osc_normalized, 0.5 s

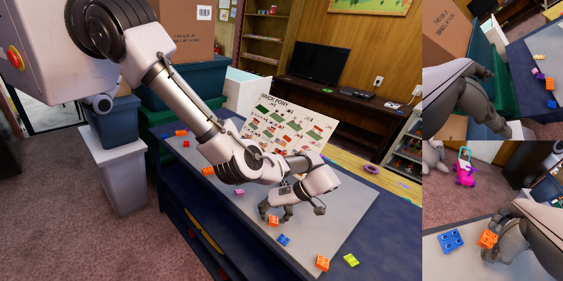R 295 -546 36, 0 0 -100, -34 94 0, 45, tips 15 17 124, 23 77 125, 5 77 125, -11 40 66, -27 38 59. L 470 275 352, 0 0 -100, -100 0 0, 96, tips 15 12 123, 26 -105 124, 5 -106 125, -16 -106 122, -40 -102 103. Base. Camera -233 -596 642, 72 45 -53, 56 -83 5

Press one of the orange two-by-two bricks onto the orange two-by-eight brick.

[0.000, 0.003, -0.018, 0.000, 0.000, 0.000, 0.36, 0.001, 0.033, 0.000, -0.004, -0.038, 0.000, 0.000, -0.037, 0.000, 0.000, 0.000, 0.000, 0.000, 0.000, 0.000, 0.000, 0.000, 0.000, 0.000, 0.000, 0.000, -1.00, 0.000, 0.000, 0.000, 0.000, 0.000, 0.000, 0.000, 0.000, 0.000, 0.000, 0.000, 0.000, 0.000, 0.000, 0.000, 0.000, 0.000, 0.000]
